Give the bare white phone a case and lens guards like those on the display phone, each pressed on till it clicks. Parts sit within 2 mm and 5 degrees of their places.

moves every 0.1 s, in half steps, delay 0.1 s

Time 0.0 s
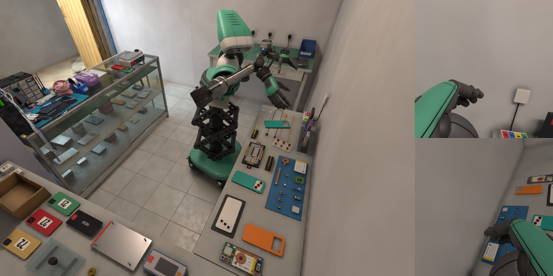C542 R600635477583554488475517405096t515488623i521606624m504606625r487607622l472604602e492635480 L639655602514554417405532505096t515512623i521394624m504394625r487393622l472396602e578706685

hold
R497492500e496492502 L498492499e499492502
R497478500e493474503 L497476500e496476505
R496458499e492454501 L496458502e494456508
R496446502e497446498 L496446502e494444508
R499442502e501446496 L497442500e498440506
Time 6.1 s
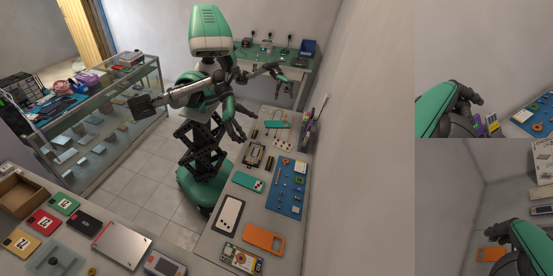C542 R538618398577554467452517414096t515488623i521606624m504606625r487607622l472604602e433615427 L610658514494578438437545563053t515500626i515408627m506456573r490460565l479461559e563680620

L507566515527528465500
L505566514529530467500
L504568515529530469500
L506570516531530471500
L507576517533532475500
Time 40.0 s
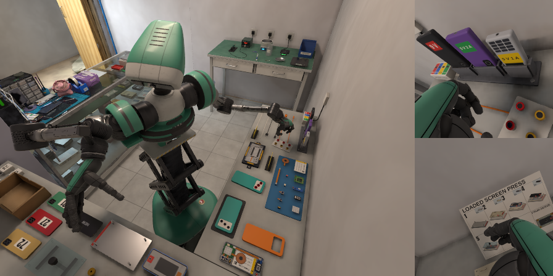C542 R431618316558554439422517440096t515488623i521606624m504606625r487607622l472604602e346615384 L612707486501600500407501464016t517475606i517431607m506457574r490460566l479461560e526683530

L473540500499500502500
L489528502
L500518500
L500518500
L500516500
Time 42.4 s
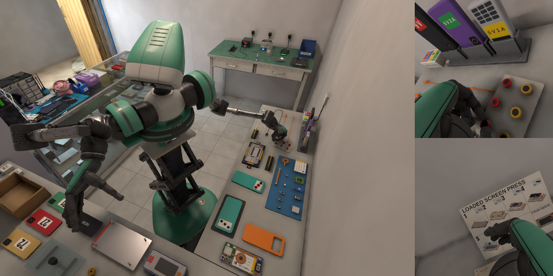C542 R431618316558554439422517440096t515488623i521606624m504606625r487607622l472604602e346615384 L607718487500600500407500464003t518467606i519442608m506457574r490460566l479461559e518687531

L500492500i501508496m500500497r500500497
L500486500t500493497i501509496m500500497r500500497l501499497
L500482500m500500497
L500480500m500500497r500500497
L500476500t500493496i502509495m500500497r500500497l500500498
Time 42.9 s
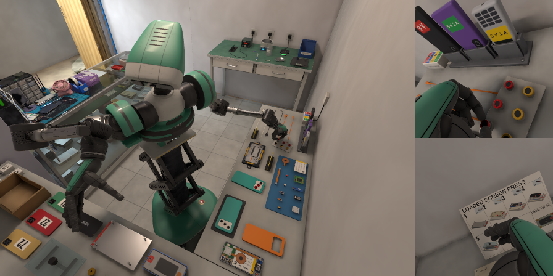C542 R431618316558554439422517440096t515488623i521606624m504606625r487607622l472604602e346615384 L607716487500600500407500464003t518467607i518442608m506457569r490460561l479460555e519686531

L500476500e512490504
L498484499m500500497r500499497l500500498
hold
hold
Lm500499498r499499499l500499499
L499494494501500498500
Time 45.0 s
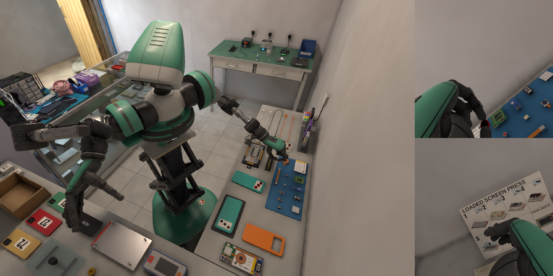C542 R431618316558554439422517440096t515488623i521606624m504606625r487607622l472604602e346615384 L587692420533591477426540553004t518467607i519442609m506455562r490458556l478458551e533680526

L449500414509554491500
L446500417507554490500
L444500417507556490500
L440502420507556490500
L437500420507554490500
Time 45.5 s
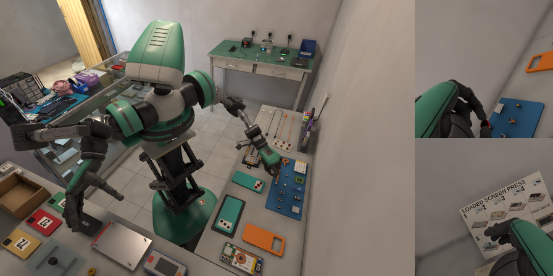C542 R431618316558554439422517440096t515488623i521606624m504606625r487607622l472604602e346615384 L573692398528591469463540584004t518467607i519442609m506455562r490458556l478458551e542677517

L432500419505554489500
L427500420505556489500
L421500421509554491500
L417500420511552495500
L415500419517550500500
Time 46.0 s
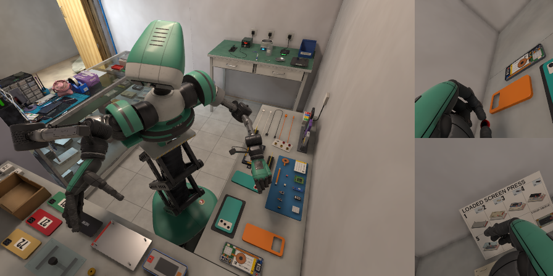C542 R431618316558554439422517440096t515488623i521606624m504606625r487607622l472604602e346615384 L554692377521591465509534594004t518467607i519442609m506455562r490458556l478458551e548675501

L417502420525548503500
L417510423533542506500
L417524428536538509500
L420542433535534510500
L426556439530528509500
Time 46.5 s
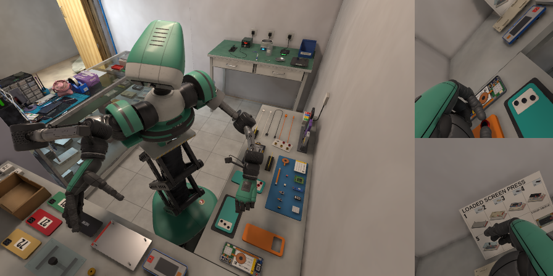C542 R431618316558554439422517440096t515488623i521606624m504606625r487607622l472604602e346615384 L535695360507598481541514590004t518467607i519442608m506455562r490458556l478458551e548671471

L441564452523520506500
L457560467516514504500
L478538482509508501500
hold
hold
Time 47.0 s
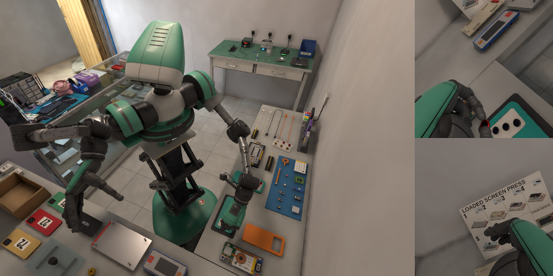C542 R431618315558554439422517440096t515488623i521606624m504606625r487607622l472604602e346615384 L521710349500600501556499583004t518467607i519442608m506455562r490458556l478458551e538669451

L502500501
L502504501
L503518502
L505530504
L503530502
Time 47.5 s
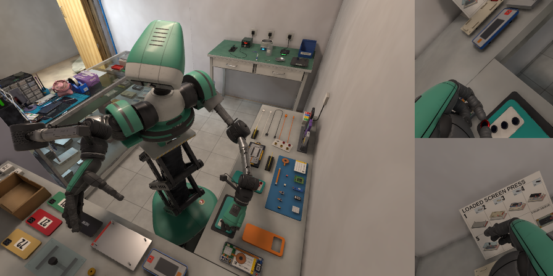C542 R431618316558554439422517440096t515488623i521606624m504606625r487607622l472604602e346615384 L521711349500600500556500583004t518467607i519442608m506455562r490458556l478458551e538669451

L502522501
L499512502
hold
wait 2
L500502500
L500506500
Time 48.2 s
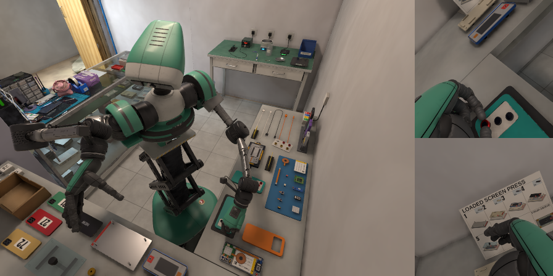C542 R431618316558554439422517440096t515488623i521606624m504606625r487607622l472604602e346615384 L521716350500600500556500583004t518467607i519442608m506455562r490458556l478458551e537671452

L498508499
L500506500
L500502500t501493496r500499500
hold
hold
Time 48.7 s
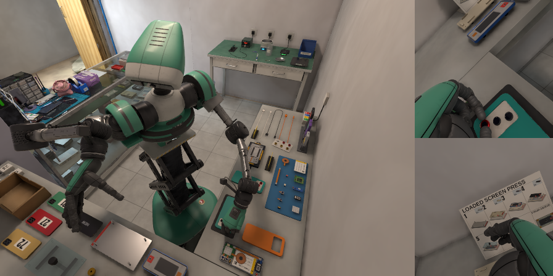C542 R431618316558554439422517440096t515488623i521606624m504606625r487607622l472604602e346615384 L521717350500600500556500583004t518467607i519442609m506455562r490457556l478458551e536672452

hold
L500500503
hold
hold
hold
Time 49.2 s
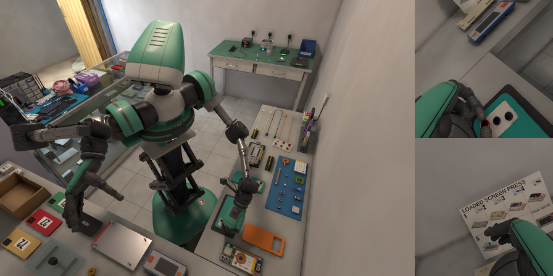C542 R431618316558554439422517440096t515488623i521606624m504606625r487607622l472604602e346615384 L521717350500600500556500583004t519467607i519442608m506455562r490457556l478458551e537672452

hold
L500506500
L500514500
L499520502
L499524502
L499524502
hold
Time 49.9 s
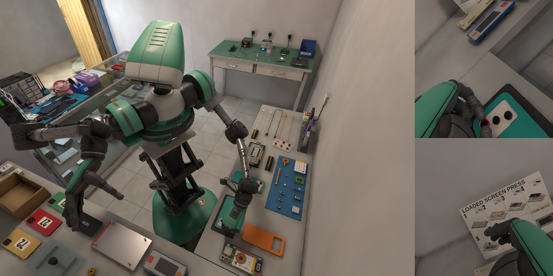C542 R430617316558554439422517440096t515488623i521606624m504606625r487607622l472604602e346615384 L522718350500600499556501583004t519467606i519441608m506455562r490457556l478458551e536672452

hold
L500516503
L500510503
L500504503
L499498502
L499494502
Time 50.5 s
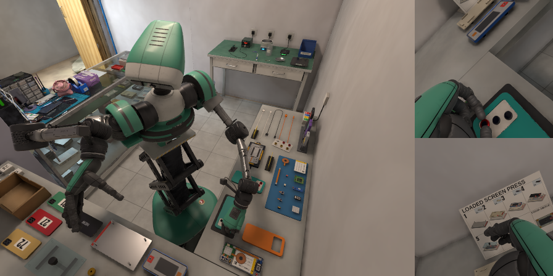C542 R430618316558554439422517440096t515488623i521606624m504606625r487607622l472604602e346615384 L521718350500600500556500583004t519467606i519441608m506455562r490457556l478458551e536672452

L499492502
hold
hold
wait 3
L502498501
hold
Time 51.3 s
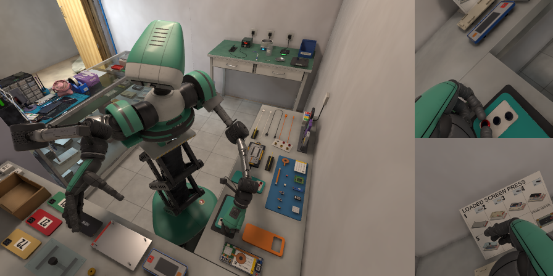C542 R431618316558554439422517440096t515488623i521606624m504606625r487607622l472604602e346615384 L521717350500600500556500583004t519467607i519442608m506455562r490457556l478458551e537672452

hold
L500498500
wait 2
L500500500t500496498i501504498
L500502500t499500500i500501500
Lt500501500i500499500
Lt500502500i500498500
L499494502t501503500i500497500
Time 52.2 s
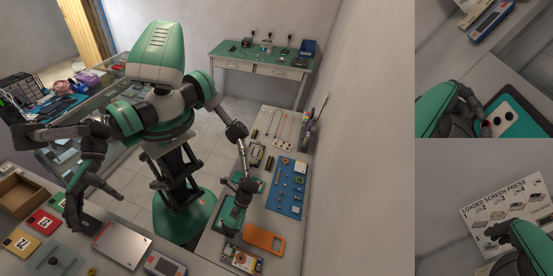C542 R431618316558554439422517440096t515488623i521606624m504606625r487607622l472604602e346615384 L522717350500600500556500583004t519468607i519442608m506455562r490457556l478458551e536672452

L499488502t500507501i499492500m500501505r500500503l500501501
L500476500t498507501i498491500m500501506r500501504l501502505
L505464504498498499500t498505500i498493499m500500506r500504505l500502504
L520444517491492499500m500500506r500502505l501501506
L537430534485486497500t500500499m500500505r500500504e545496557
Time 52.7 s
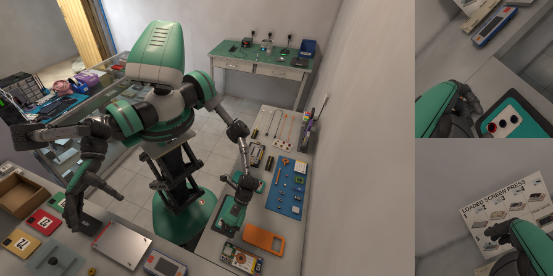C542 R431618316558554439422517440096t515488623i521606624m504606625r487607622l472604602e346615384 L522711350501600499555500584017t517476607i517432608m506455569r490460561l478460555e538671452

L553422550478480496500m500501504r500499503l501500504
L564424558472476495500m500501503r500500502l500500502
L572444564467470494500
L576462569466466493500r500501501
L579482574467460494500
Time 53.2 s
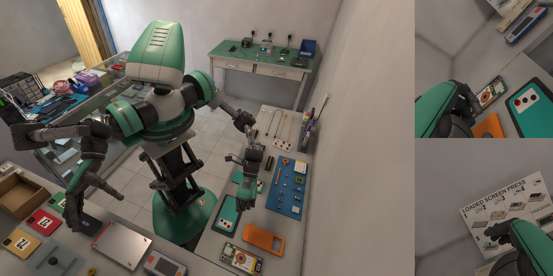C542 R431618316558554439422517440096t515488623i521606624m504606625r487607622l472604602e346615384 L538694363509597476537519591016t517475607i517431608m506457574r490459565l478461559e549672474

L583492577472454495500r500500501
L583500580480450500500
L583500580486448505500
L580502577491448509500
L577502578495446511500
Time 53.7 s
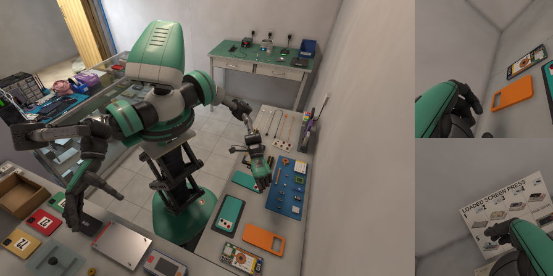C542 R431618316558554439422517440096t515488623i521606624m504606625r487607622l472604602e346615384 L557692381521591464502537593016t517475607i517431608m506457574r490460566l478461559e549674504

L573502577493444513500
L570502577493444513500
L566502580493444513500
L565502581493444510500
L562502582493444510500
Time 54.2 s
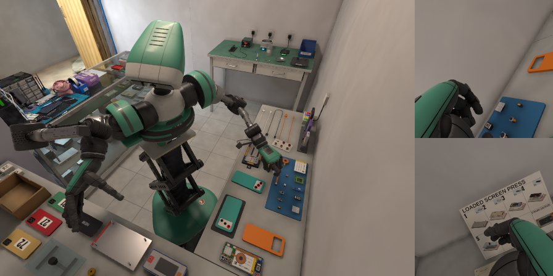C542 R431618316558554439422517440096t515488623i521606624m504606625r487607622l472604602e346615384 L577691403528591470452541578016t517475607i517431608m506457574r490460566l478461559e543675519

L559502582493444510500
L557502585493444510500
L556504590491444509500
L554504593491444509500
L553504597491444509500
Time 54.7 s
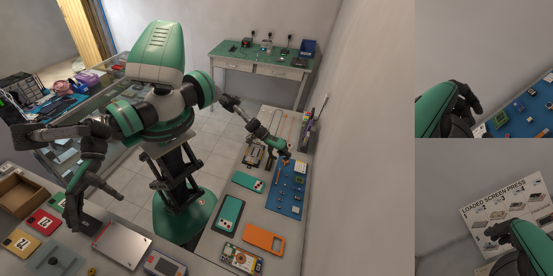C542 R431618316558554439422517440096t515488623i521606624m504606625r487607622l472604602e346615384 L590691423533591476422541547016t517475607i517431608m506457574r490460566l478461559e535677528

L552504602493444510500e472512515
L553504605496444512500e479510509
L550504605499446519500e492506501
L549506607503448527500
L547514606508454533500
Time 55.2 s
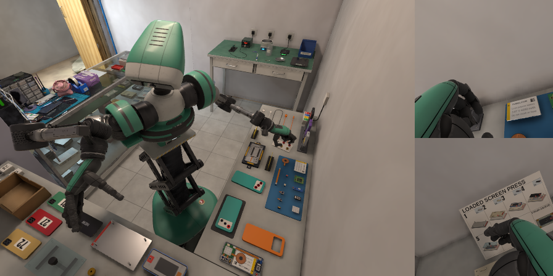C542 R431618316558554439422517440096t515488623i521606624m504606625r487607622l472604602e346615384 L602691449534593486406535503016t517475607i517431608m506457574r490460566l478461559e529680532

L547526603509458536500
L543546598509464536500
L536562590507470532500
L529568573504478525500e499498502
L521564552504484518500
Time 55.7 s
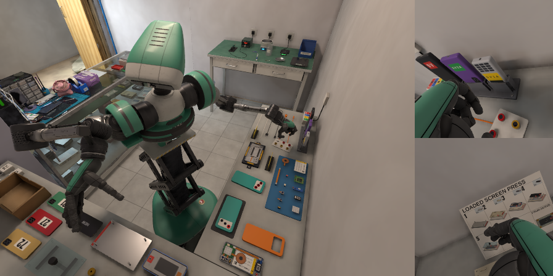C542 R431618316558554439422517440096t515488623i521606624m504606625r487607622l472604602e346615384 L613702476506600499405506469016t517475607i517431608m506457574r490460566l478461559e531680530

L512540528503492510500
hold
hold
hold
hold
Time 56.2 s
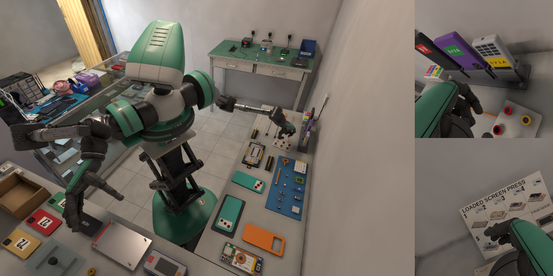C542 R431618316558554439422517440096t515488623i521606624m504606625r487607622l472604602e346615384 L615708481500600500406500465016t517475607i517431608m506457574r490460566l478461559e530680530

L499522502500498500500
L499542502
L499544502
L500528500
L500520500
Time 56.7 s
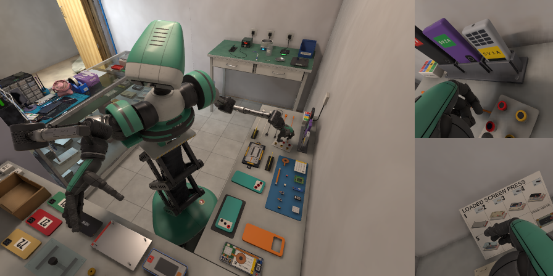C542 R431618316558554439422517440096t515488623i521606624m504606625r487607622l472604602e346615384 L614715482500600500407500464016t517475607i517431608m506457574r490460566l478461559e529681530

L500518500
hold
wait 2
Lt500497500i500503500
Lt500495500i501505500
hold
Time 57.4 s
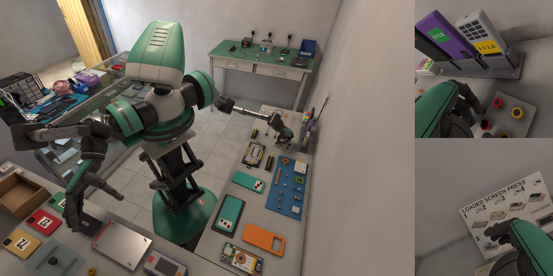C542 R431618316558554439422517440096t515488623i521606624m504606625r487607622l472604602e346615384 L614718482500600500407500464016t517475607i517432608m506457574r490460566l478461559e528682530

Lt500497500i501505500
Lt500498500i500505500
Lt500498500i500505500
Lt500498500i500505500
Lt500497500i501505500
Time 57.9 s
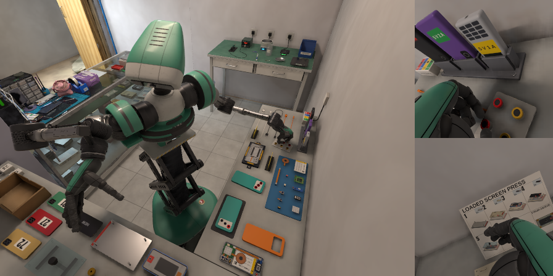C542 R431618316558554439422517440096t515488623i521606624m504606625r487607622l472604602e346615384 L614718482500600500407500464007t517470607i518439608m506457574r490460566l478461559e528682530

Lt500496500i501505500
Lt500500499i500501500
Lt500498498i500503498m500500499r500500499
Lt501495496i501506496m500500497r500500497l500500498
Lt501492496i501507495l501500497
